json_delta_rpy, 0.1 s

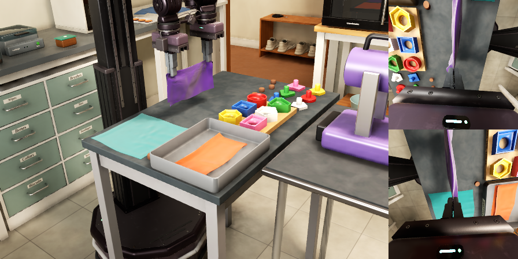R 291 -11 164, 0 0 -100, 98 21 0, 2. L 255 159 164, 0 0 -100, -98 -20 0, 2. Base. Camera 1307 -673 570, -72 52 -45, 60 80 -5

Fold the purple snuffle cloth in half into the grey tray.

{"right": {"grip": 0.00}, "left": {"grip": 0.00}}
